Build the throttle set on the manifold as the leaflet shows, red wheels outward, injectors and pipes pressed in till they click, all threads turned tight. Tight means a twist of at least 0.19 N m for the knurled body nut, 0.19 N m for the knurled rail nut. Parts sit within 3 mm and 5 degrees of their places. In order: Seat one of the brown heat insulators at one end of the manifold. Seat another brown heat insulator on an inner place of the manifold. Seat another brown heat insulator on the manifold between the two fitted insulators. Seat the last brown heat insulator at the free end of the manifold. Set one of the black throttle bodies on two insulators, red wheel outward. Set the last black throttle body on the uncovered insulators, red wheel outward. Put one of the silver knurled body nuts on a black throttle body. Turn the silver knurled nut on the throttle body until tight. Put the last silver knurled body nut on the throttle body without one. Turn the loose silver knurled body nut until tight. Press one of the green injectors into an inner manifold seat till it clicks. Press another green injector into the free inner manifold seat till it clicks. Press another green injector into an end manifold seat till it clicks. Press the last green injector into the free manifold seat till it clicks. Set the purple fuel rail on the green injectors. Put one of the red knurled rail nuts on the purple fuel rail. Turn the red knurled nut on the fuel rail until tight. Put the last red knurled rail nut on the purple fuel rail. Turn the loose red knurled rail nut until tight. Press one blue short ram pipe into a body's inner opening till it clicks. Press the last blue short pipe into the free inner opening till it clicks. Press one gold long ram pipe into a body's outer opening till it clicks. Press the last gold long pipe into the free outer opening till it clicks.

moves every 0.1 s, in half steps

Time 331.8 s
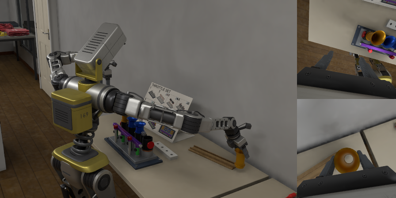C519 R625706637546586521544499410065e549641580 L438656740500600499556500417080e366612738

R398464530500446500500
R396466532498446501500
R396468532498446501500
R393470531498446501500
R393470531498446501500
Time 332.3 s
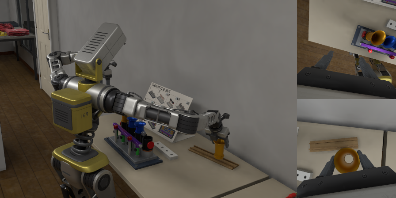C519 R597697645531586540581497442065e543634564 L438656740500600499556500417080e366612738

R393470531500446503500
R395470530501446502500
R394470529501446502500
R392472530498446501500
R392472530498446501500
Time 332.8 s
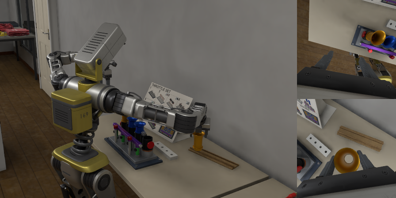C519 R568689653508587549599498488065e540631558 L438656740500600499556500417080e366612738

R394472529500446503500
R392472527501446502500
R392474527501446502500
R391476525500446503500
R393476524498446501500e521504535
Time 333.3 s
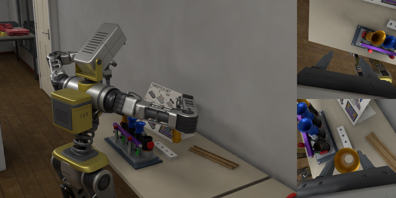C519 R539682660482587546593499538065e542631561 L438656740500600499556500417080e366612738

R393478524500448500500e522504542
R393480524501448502500e524506550
R391484523500448503500e526512562
R397488520500450503500
R410494517500456503500
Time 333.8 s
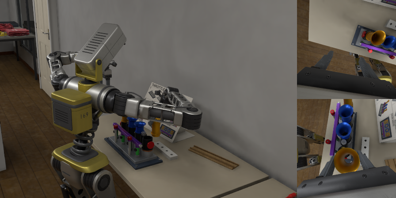C519 R510677666462587533565500576065e548634576 L438656740500600499556500417080e366612738

R429500512501464502500
R455510509501474502500
R475514505501482502500
R490508500
hold
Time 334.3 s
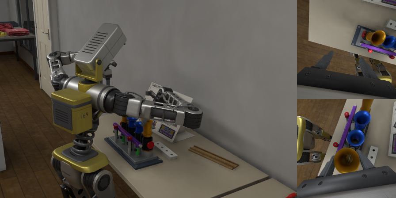C519 R501679667456586526550499587065e550637585 L438656740500600499556500417080e366612738

hold
hold
R501500502
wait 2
R501508502497500500500
R503514503
R501516502
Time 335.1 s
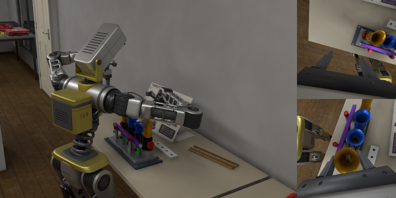C519 R502681667456586525550500587065e551637586 L438656740500600499556500417080e366612738

R500514500
R500512500
R500510500
R500506500499500498500
hold
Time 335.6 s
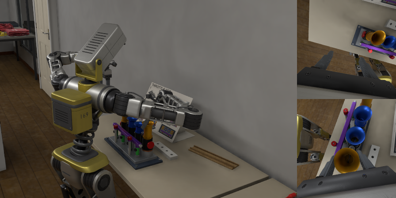C519 R502684667457587525550501587065e550638586 L438656740500600499556500417080e366612738

R500500500
hold
R500500500500500500521
hold
hold
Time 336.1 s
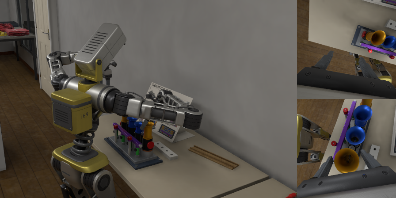C519 R502684667457587524550501587086e550638586 L438656740500600499556500417080e366612738

hold
R500498500
R500484500
R500468500500498500500
R502462496495490491500
R503468495491482479500
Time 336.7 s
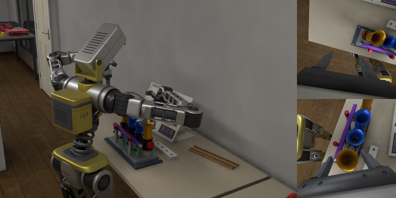C519 R502678667458588522547500588086e551636588 L438656740500600499556500417080e366612738

R505482496489474471500
R505492496486468467500
R506496495487466466500
R507496496492466465500
R506496498494470468500
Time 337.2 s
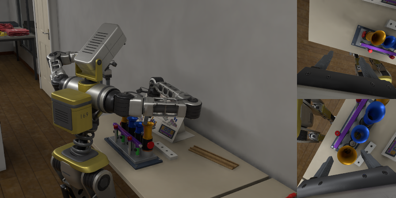C519 R503675666483598504520500598086e552632604 L438656740500600499556500417080e366612738

R504496499495476473500
R503498500498482478500
R503500500498488486500
R502500499499494493500
hold
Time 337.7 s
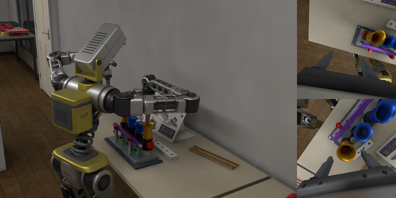C519 R504675666500600500505500600086e551629612 L438656740500600499556500417080e366612738

hold
hold
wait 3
R500516500
R500530500498498501500
R499538498
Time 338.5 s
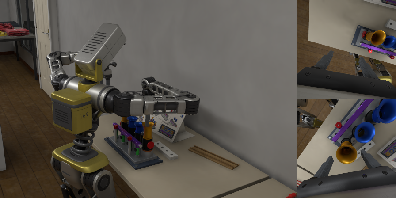C519 R504679666500600500505500600086e551631611 L438656740500600499556500417080e366612738

R500538500
R500532500
R500524500e500504497
R500514500
R500508500
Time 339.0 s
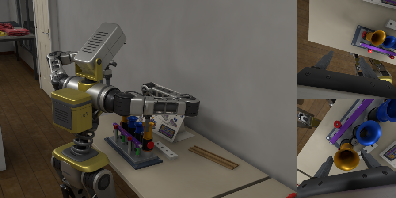C519 R504685666500600500505500600086e551633611 L438656740500600499556500417080e366612738

hold
hold
hold
R500500500500500500460
R500500500500500500460
R500500500500500500460
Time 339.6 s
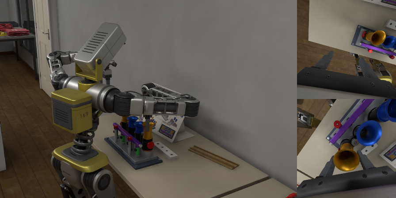C519 R504686666500600500505500600065e551634611 L438656740500600499556500417080e366612738

R500500500500500500490
R500500500500500500490
R500500500500500500490
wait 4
R500502500
R500508500
R500514500
R500520500
R500526500
R500528500501500502500
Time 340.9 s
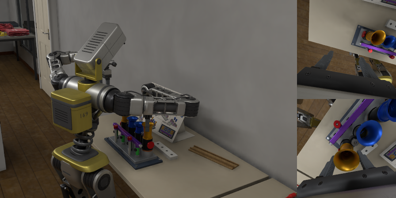C519 R504686666500600500505500600065e551634611 L438656739500600499556500417080e366612738

R500532500
R500534500
hold
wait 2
R502524499
R502518499
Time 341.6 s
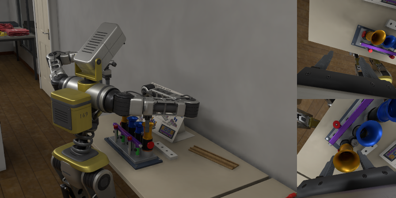C519 R504687666500600501505499600064e551635610 L437656739500600499556500417080e366612738

R502514499
R502510499
R500508500
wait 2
R502502499
R502496499
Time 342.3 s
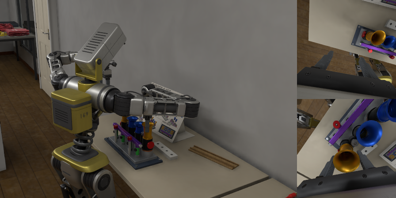C519 R504687666500600501505499600064e551635610 L438656740500600499556500417080e366612738

hold
R500494500
hold
hold
R502494499497500500516
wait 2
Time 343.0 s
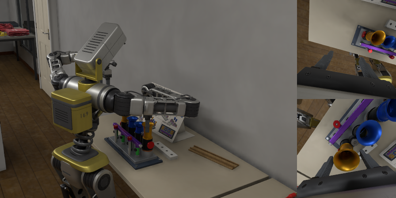C519 R504686666500600501505499600080e551634610 L438656740500600499556500417080e366612738

hold
R498492501
R498470501
R512446498500508500500
R532428492500524500500
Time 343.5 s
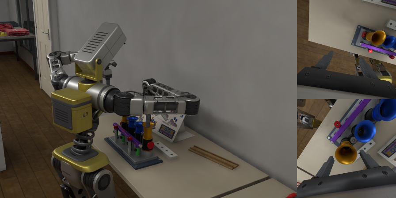C519 R506678665500600500509500600080e551631610 L438656740500600499556500417080e366612738

R557426484498538501500
R576436479497546500500
R586444475499548498500
R589444476499548498500
R583446478499546498500
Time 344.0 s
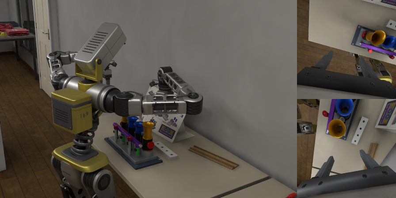C519 R527660660500600499550501586080e552624596 L438656740500600499556500417080e366612738

R570452481499540498500
R553468485500530500500
R536490491500520500500
R519504495499512498500
R507506499499506498500
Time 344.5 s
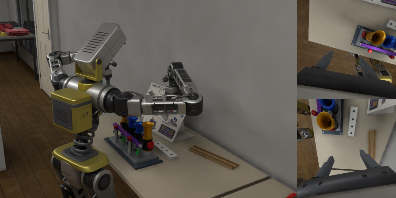C519 R538655657500600499568501573080e551623590 L438656740500600499556500417080e366612738

hold
hold
hold
hold
hold
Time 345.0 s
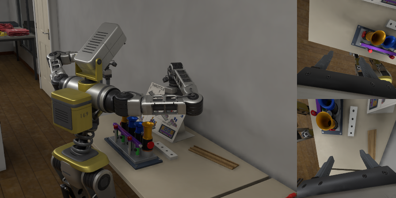C519 R538656657500600499568501573080e551623590 L438656740500600499556500417080e366612738

hold
hold
hold
hold
hold
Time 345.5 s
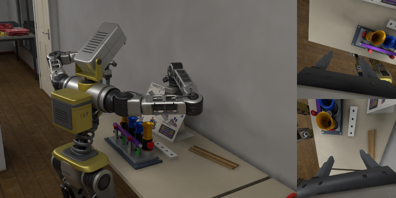C519 R538656657500600499568501573080e551623590 L438656740500600499556500417080e366612738

done
